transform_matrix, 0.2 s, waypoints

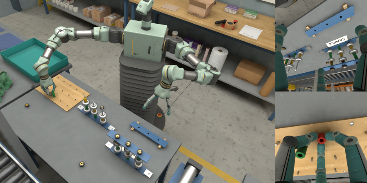R 410 -608 21, -1 0 -100, -87 -49 1, 19, tips 0 -17 146, 16 9 146, -15 9 147. L 505 182 232, 13 -17 -98, 39 91 -11, 142, tips 0 82 147, 71 -41 147, -71 -41 147. Base. Camera 1323 220 1136, -70 -13 -70, -24 97 5
right matrix: 0.492 -0.870 -0.005 0.410 -0.871 -0.492 -0.003 -0.608 0.001 0.006 -1.000 0.021; gripper: 0.019; thumb: 0.000 -0.017 0.146; index: 0.016 0.009 0.146; middle: -0.015 0.009 0.147
left matrix: -0.911 0.392 0.125 0.505 0.370 0.914 -0.167 0.182 -0.180 -0.106 -0.978 0.232; gripper: 0.142; thumb: 0.000 0.082 0.147; index: 0.071 -0.041 0.147; middle: -0.071 -0.041 0.147
base: 0.000 0.000 0.000

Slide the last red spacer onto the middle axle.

right matrix: 0.492 -0.871 -0.002 0.410 -0.871 -0.492 -0.004 -0.608 0.003 0.004 -1.000 0.020; gripper: 0.011; thumb: 0.000 -0.013 0.146; index: 0.012 0.007 0.146; middle: -0.011 0.007 0.147
left matrix: -0.911 0.392 0.125 0.505 0.370 0.914 -0.169 0.183 -0.181 -0.108 -0.978 0.232
